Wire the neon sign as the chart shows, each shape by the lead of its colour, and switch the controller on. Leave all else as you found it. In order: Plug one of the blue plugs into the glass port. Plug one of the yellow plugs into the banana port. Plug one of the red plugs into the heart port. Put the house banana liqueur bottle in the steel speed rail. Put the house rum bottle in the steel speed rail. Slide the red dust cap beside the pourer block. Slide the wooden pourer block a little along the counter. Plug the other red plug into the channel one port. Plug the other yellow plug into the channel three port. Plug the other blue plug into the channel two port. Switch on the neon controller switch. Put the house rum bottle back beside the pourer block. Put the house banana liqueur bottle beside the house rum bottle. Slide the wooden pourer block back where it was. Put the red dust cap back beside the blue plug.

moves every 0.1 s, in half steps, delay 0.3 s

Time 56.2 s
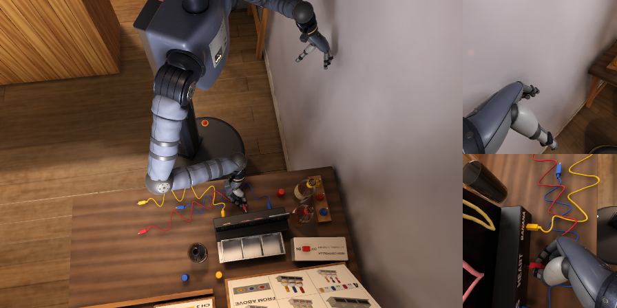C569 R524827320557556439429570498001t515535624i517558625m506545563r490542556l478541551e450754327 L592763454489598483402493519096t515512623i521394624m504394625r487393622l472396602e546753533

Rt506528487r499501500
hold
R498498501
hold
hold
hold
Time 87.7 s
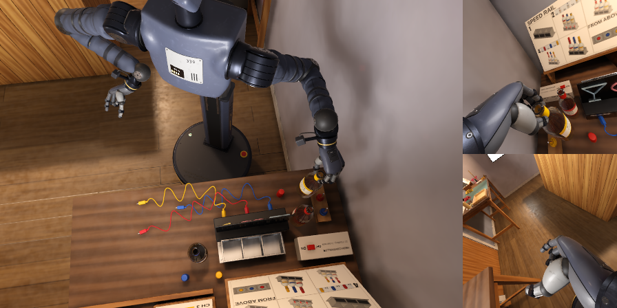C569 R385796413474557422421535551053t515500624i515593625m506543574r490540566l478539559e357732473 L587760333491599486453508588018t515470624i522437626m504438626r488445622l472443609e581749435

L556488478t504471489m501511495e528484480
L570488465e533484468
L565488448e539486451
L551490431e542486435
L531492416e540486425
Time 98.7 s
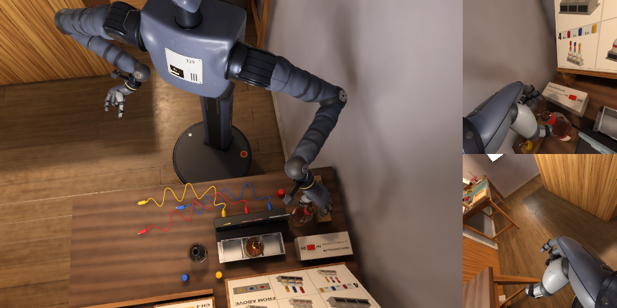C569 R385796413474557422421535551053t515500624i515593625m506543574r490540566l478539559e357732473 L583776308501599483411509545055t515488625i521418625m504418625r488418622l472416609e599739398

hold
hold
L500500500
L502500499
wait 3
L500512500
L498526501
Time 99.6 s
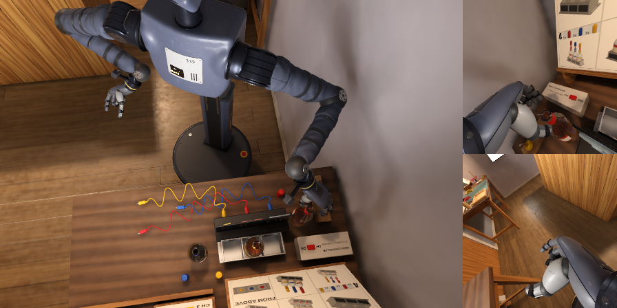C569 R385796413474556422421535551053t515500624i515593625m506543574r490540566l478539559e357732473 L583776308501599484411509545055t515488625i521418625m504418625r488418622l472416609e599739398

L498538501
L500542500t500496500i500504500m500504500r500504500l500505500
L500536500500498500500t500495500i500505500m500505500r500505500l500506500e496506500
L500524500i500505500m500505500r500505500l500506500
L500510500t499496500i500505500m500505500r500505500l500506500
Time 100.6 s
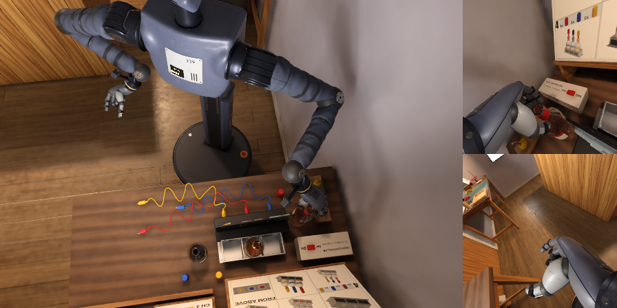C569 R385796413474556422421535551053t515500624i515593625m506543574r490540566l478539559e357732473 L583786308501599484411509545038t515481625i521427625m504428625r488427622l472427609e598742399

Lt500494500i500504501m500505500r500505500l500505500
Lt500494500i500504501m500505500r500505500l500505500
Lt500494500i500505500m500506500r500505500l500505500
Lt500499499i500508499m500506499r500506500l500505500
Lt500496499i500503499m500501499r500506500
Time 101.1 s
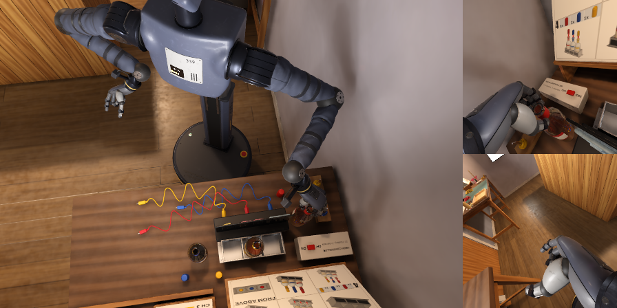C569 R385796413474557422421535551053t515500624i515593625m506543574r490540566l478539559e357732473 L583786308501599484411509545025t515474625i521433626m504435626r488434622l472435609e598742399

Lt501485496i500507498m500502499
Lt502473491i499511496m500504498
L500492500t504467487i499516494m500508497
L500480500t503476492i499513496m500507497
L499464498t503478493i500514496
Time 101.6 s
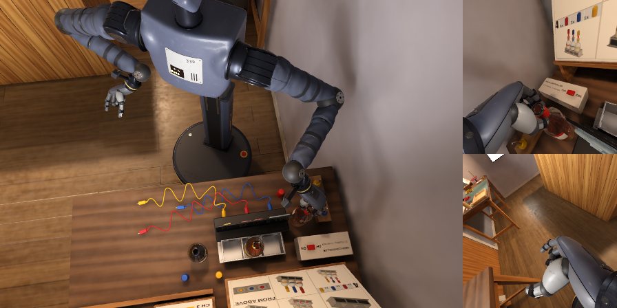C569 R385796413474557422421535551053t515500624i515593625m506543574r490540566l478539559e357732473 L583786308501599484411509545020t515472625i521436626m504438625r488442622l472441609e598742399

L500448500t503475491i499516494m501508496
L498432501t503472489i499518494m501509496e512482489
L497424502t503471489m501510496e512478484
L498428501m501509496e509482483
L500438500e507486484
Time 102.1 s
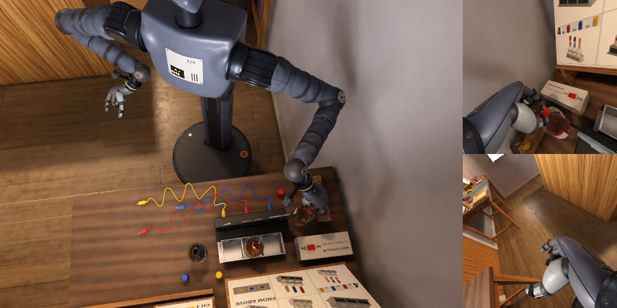C569 R385796413474557422421535551053t515500624i515593625m506543574r490540566l478539559e357732473 L583779308501599484411508545018t515470624i521435626m503437625r488443622l472441609e598741399

L500450500
L498462501
L498478501
hold
hold
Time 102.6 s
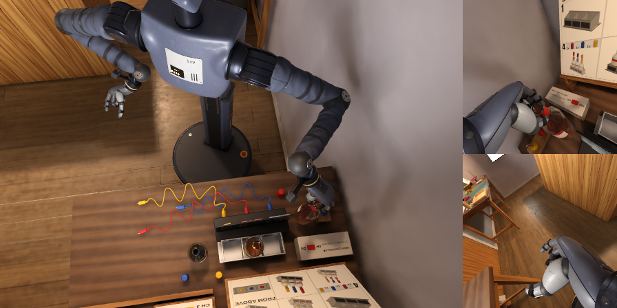C569 R385796413474557422421535551053t515500624i515593625m506543574r490540566l478539559e357732473 L583763308501599484411509545018t515469624i521435626m504437625r488443622l472441609e601736395

L500496496500504500500
L502496487500506500500
L502494476500510500500
L503494464500514500500t502472489i499519493m501510496
L500496452500520500500
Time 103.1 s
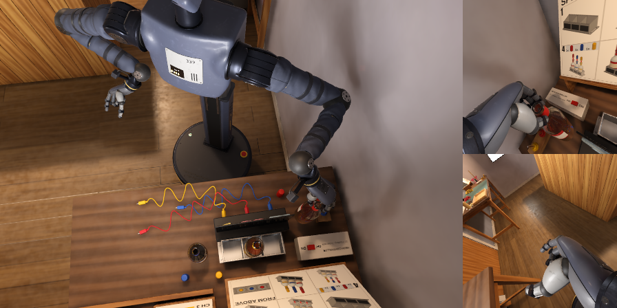C569 R385796413474557422421535551053t515500624i515593625m506543574r490540566l478539559e357732473 L583762307501599484412508546018t515469624i521435626m503437625r488443622l472441609e601736394

L497496442500526500500e509474472
L489496440499530498500
L479498443497532499500
L465500449498532501500
L452500458498530501500
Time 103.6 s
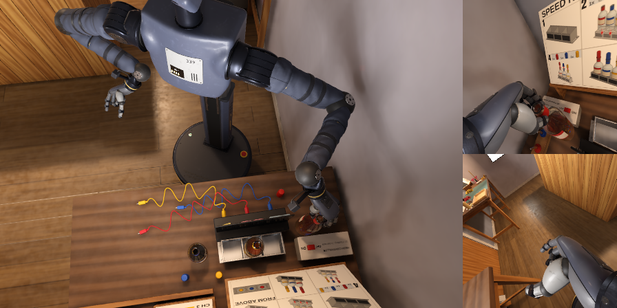C569 R385796413474557422421535551053t515500624i515593625m506543574r490540566l478539559e357732473 L583762294498599485422508561018t515469624i521435626m504437626r488443622l472441609e602732389

L440500471498528501500e502474467
L435502481498524501500e502472467
L434504489500520500500
L437506494500516500500
L444506494498512501500
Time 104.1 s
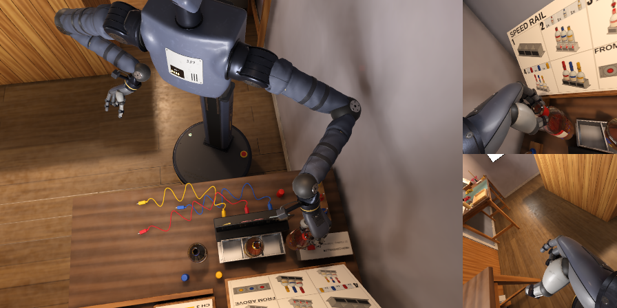C569 R385796413474557422421535551053t515500624i515593625m506543574r490540566l478539559e357732473 L571764283494599485441508580018t515469624i521435626m504437626r488443622l472441609e603726380

L451506495498510501500
L462504498498508501500
L472502499
L482502501500502500500
L488498500
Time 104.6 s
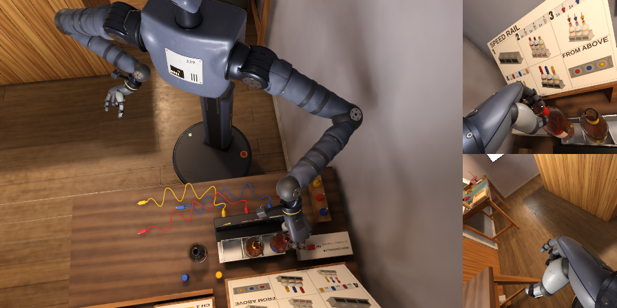C569 R385796413474557422421535551053t515500624i515593625m506543574r490540566l478539559e357732473 L556767280492599486452509588018t515469624i521435626m504437626r488443622l472441609e601723371

hold
L498496501
hold
hold
hold
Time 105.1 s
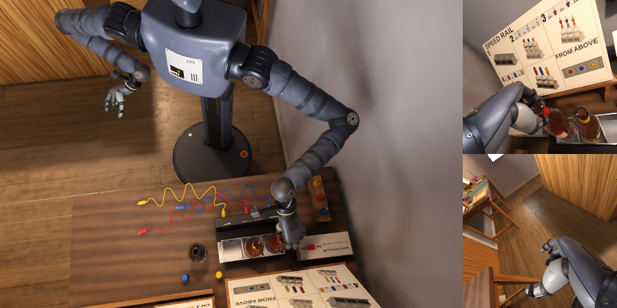C569 R385796413474557422421535551053t515500624i515593625m506543574r490540566l478539559e357732473 L553768280492599486453509588018t515469624i521435626m504437626r488443622l472441609e600725369

hold
L499494503
L497492504
hold
L499494503
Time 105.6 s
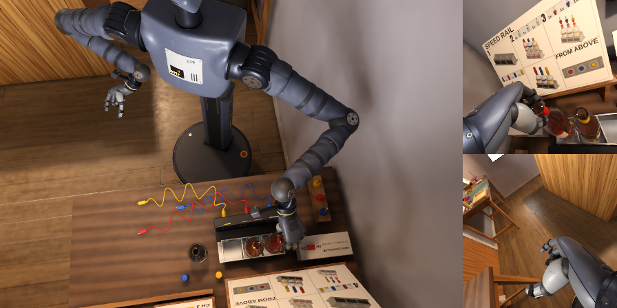C569 R385796413474557422421535551053t515500624i515593625m506543574r490540566l478539559e357732473 L553768280492599486453509588018t515469624i521435626m504437626r488443622l472441609e600725369

hold
hold
L500504500m501511495
L501514502
L499530503
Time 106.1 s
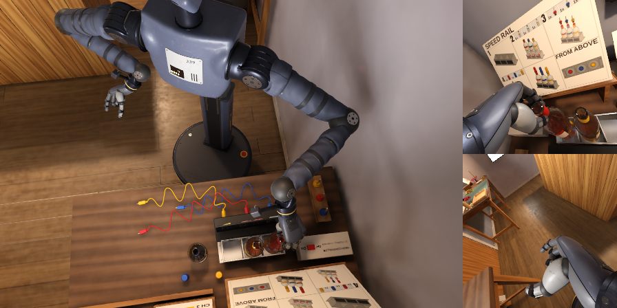C569 R385796413474557422421535551053t515500624i515593625m506543574r490540566l478539559e357732473 L553768280492599486453509588018t515469624i521435626m504437626r488443622l472441609e600725369

L499542503
L498550501
L498548501
L499536503
L499524503
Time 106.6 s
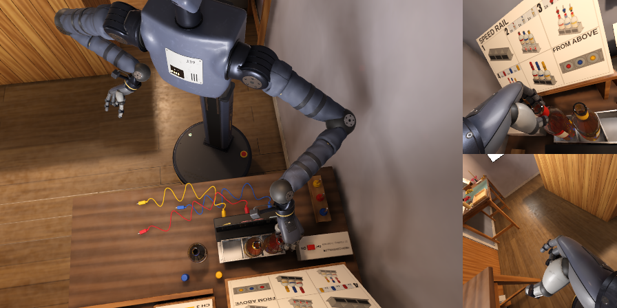C569 R385796413474557422421535551053t515500624i515593625m506543574r490540566l478539559e357732473 L553776280492599486453509588018t515469624i521435626m504437626r488443622l472441609e599728370

L499512503
L499506503
hold
hold
L500500500t502479492i499514495m500508496
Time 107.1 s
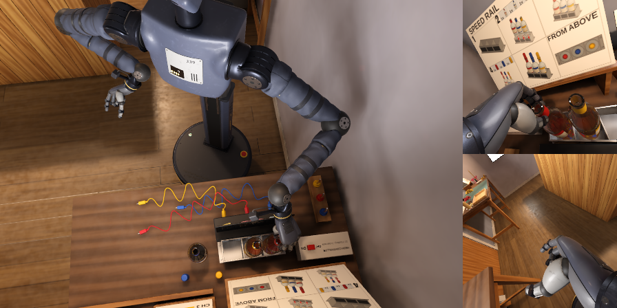C569 R385796413474557422421535551053t515500624i515593625m506543574r490540566l478539559e357732473 L553785280492599486453509588018t515469624i521435626m504437626r488443622l472441609e597734372

Lt501493498i500505499m500503499
L499500503t500501500i500499500m500499500r500499500l500499500
Lt500501500i500497500m500497500r500497500l500497500
Lt500502500i500497500m500497500r500496500l500496500
Lt500504500i500497500m500496500r500495500l500495500
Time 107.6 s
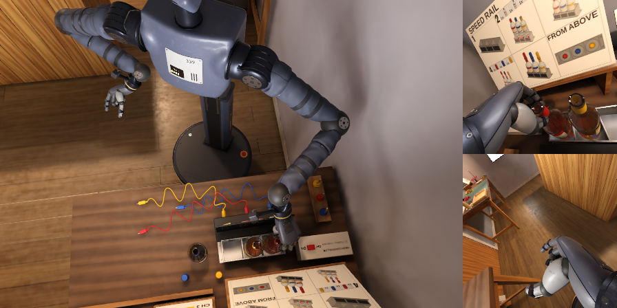C569 R385796413474557422421535551053t515500624i515593625m506543574r490540566l478539559e357732473 L553785280492599486453509588020t515471624i522435626m504437625r488443622l472441609e596735372

L500502500t500511500i500490500m500489500r500486500l501488501
Lt500516500i499486499m500486500r500481500l499483501e503492498
L500500500t500512500i499489499m500488500l500487500
Lr500490500l500490499
Li500499500r500496500
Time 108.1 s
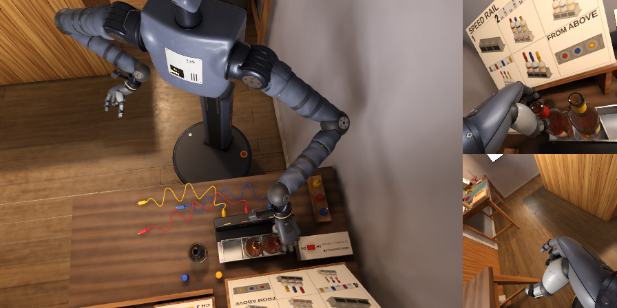C569 R385796413474556422421535551053t515500624i515593625m506543574r490540566l478539559e357732473 L553785280492599486453509588037t515479625i522426626m504427626r488431622l473430610e597735372

hold
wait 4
L500498500
L500486500
L500470500
L500452500
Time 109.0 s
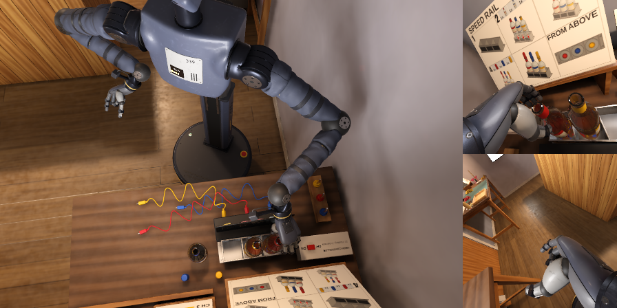C569 R385796413474556422421535551053t515500624i515593625m506543574r490540566l478539559e357732473 L553785280492599486453509588055t515488625i521418625m504418626r487418622l473416609e597733372

L500442500
L500448500
L500462500
L500478500
hold
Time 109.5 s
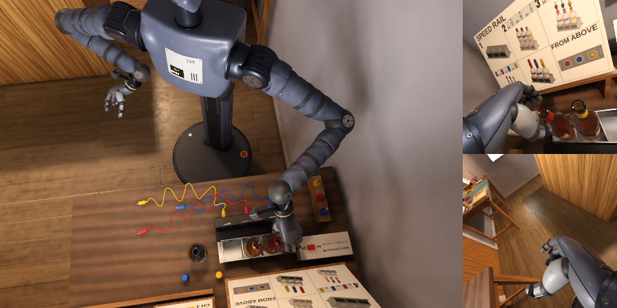C569 R385796413474556422421535551053t515500624i515593625m506543574r490540566l478539559e357732473 L553775280492599486453509588055t515488625i521418625m504418626r487418622l473416609e599728370

hold
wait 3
L502502499
hold
hold
hold
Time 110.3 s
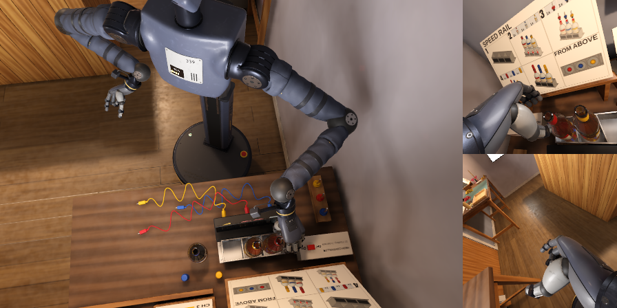C569 R385796413474556422421535551053t515500624i515593625m506543574r490540566l478539559e357732473 L553771280492599486453509588055t515488625i521418625m504418626r487418622l473416609e600726370

Lt500501500i500499500m500501500
Lt500506501i499493501m500511495r500506498l500501500
Lt500514501i497487501m501530479r501524488l502517499
Lt500519499i495481499m502535461r502540465l505538485
Lt500517497i495484497m502523458r502533452l506541464
Lm501509476r502515463l504524455
Lt500505499i499497499m501502491l501507471
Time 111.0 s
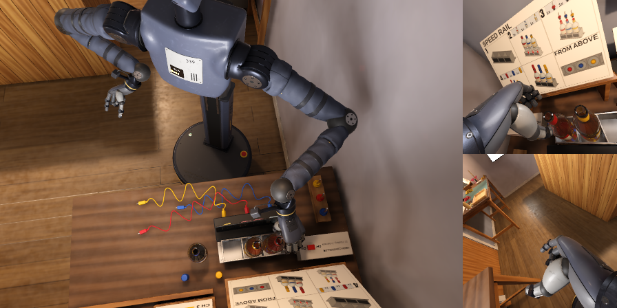C569 R385796413474556422421535551053t515500624i515593625m506543574r490540566l478539559e357732473 L553771280492599486453509588058t515495626i520410626m504433618r488428618l473421609e600726370

Lm500500495
Lm500499496r500500498l501500498
Lr500500498l501500498
L503500505499500503500t500490502i500505502r500499497l500499496
L514502522498496505500t500484502i500511502
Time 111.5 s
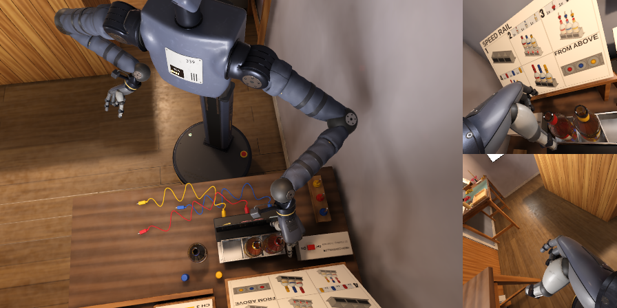C569 R385796413474556422421535551053t515500624i515593625m506543574r490540566l478539559e357732473 L553771280492599486453509588071t515512623i515395624m506457577r490460570l479462563e600726370

L526504543495490507500t500485501i500511501
L538504559491486512500t500490500i500512500e515528588
L546504570490484515500t500491500i500511500e500564619
L556506579490482515500t500496500i500512500e488564635
L557508585488480516500t500496500i500504500e479550642
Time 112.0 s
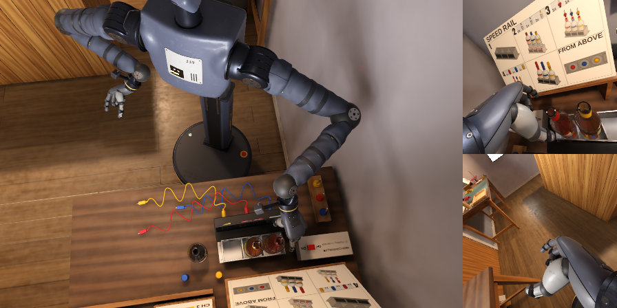C569 R385796413474557422421535551053t515500624i515593625m506543574r490540566l478539559e357732473 L556772286489598483449509585050t515496625i515406626m506456574r490460566l479461559e603727381

L552520590486478517500i500504500e466542648
L546534591486476517500e451534646
L529550585486478517500t500498500
L512566576488480516500t500501500
L500580566490480515500t500495499i500507499m500500499r500500499
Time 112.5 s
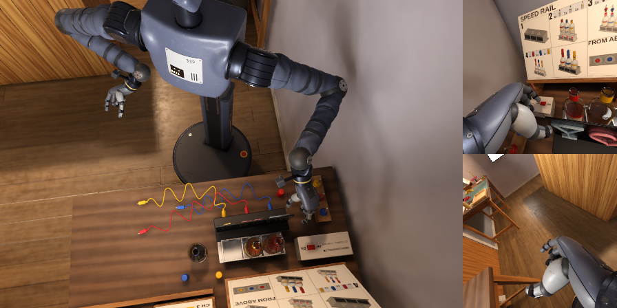C569 R385796413474556422421535551053t515500624i515593625m506543574r490540566l478539559e357732473 L569774305479593470435509575038t515490625i515418626m506456574r490460566l479461559e599738411

L491588558490482515500t500498500i500500499m501500500
L486590553490484515500i500498500e407532568
L486588553490484515500e417520556
L487584551492484514500m499500500e418518546
L487576546491486512500m499500500e419518536
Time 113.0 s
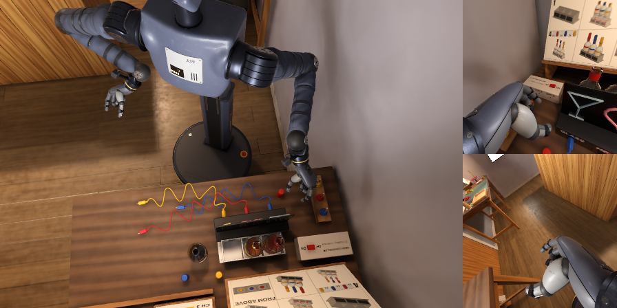C569 R385796413474557422421535551053t515500624i515593625m506543574r490540566l478539559e357732473 L572794326472585455420505559032t515486625i515422625m506456574r490460566l479461559e573749445

L488562536491488509500
L491546528495492507500
L495526516
hold
L502502499500498500500
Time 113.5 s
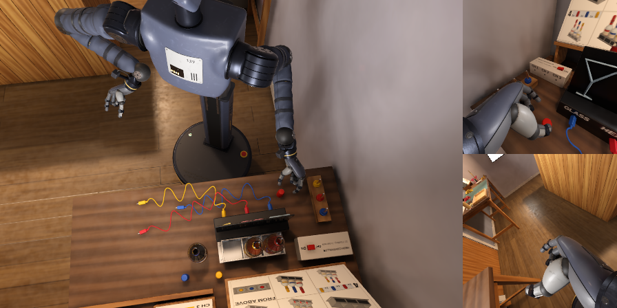C569 R385796414474556422421535551053t515500624i515593625m506543574r490540566l478539559e357732473 L569812337470578445413501549034t515487625i515419625m506456574r490460566l479461559e556753453

L502500499
hold
hold
hold
hold
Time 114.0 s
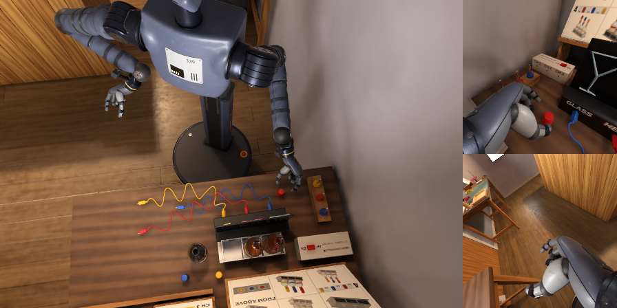C569 R385796413474556422421535551053t515500624i515593625m506543574r490540566l478539559e357732473 L568816339470576443412500547034t515487625i515419625m506456574r490460566l479461559e552754454

hold
L496514493
L490530487
L489542484
L489548485t500496500i500504500
L493538492t500495500i500505500e486518483
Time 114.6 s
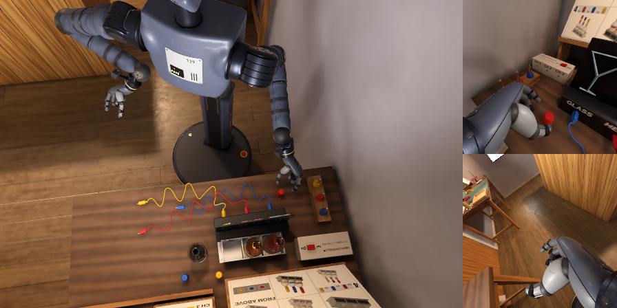C569 R385796414474556422421535551053t515500624i515593625m506543574r490540566l478539559e357732473 L568818338470577443412500547034t515487625i515419625m506456574r490460566l479461559e550756452

L497524499t500495500i500505500e498508492
L501510502t500495500i500505500e503502496
Lt500496500i500505500e502500499
Lt500495500i500505500
Lt500495500i500505500
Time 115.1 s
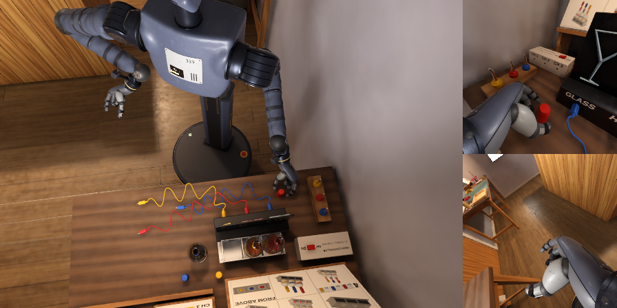C569 R385796413474557422421535551053t515500624i515593625m506543574r490540566l478539559e357732473 L566827336470576443412500547028t515483625i515424625m506456574r490460566l479461559e547760448

Lt500494500i500505500
Lt500494500i500505500
Lt500494500i500505500
Lt500494500i500505500
Lt500496499i500504499
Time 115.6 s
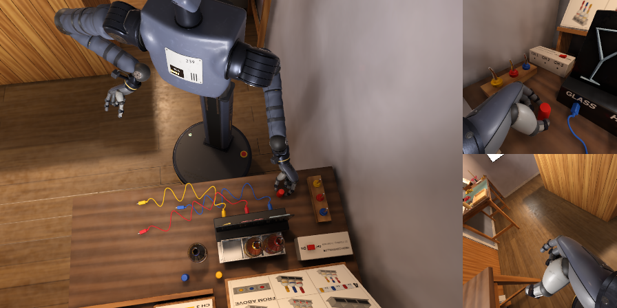C569 R385796413474557422421535551053t515500624i515593625m506543574r490540566l478539559e357732473 L566827336470577443412500547015t515474625i515432626m506456574r490460566l479461559e547760448

Lt501493497i501508497m500500497r500500498l500500498
L500498500r500500497
L504488503500498500500t501491498i501509498m500500497l501500497
L511478508500496500500m500500497r500500497
L529482523500488500500m500500497r500500497l501499498e504484519
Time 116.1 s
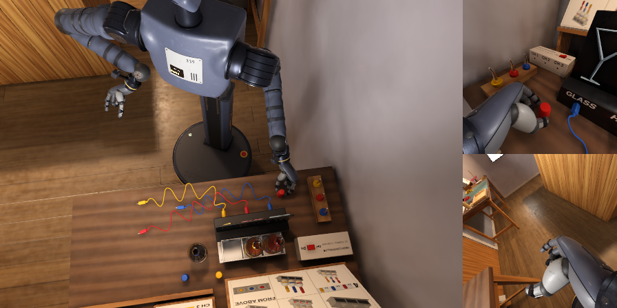C569 R385796413474556422421535551053t515500624i515593625m506543574r490540566l478539559e357732473 L566827336470577443412500547011t515472625i515434625m506456573r490460564l479461558e547760448

L547492538500482500500t500491498m500500497l500500498e503480521
L555498545499478498500m500500497r500500497l500500498e501480522
L555500545499476498500e502482520
L553502541500478500500t501491498m500500497r499499498l500499499e504484516
L546504536500482500500e507486512
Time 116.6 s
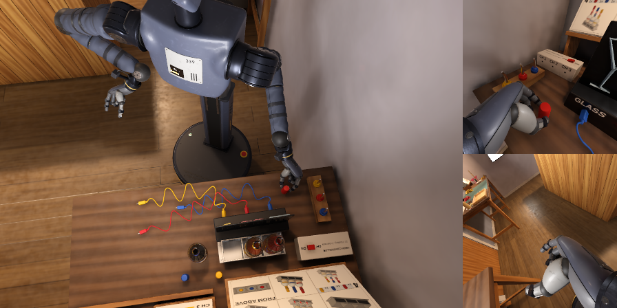C569 R385796413474556422421535551053t515500624i515593625m506543574r490540566l478539559e357732473 L573824342476577441407500538011t515471625i515435625m506456568r491460560l479461555e548756453

L529510523500488500500e505494504
L512516509m500499499r500499499l500499499e503502496
L503514501e503504494
L500510500e504502495
Le503502498
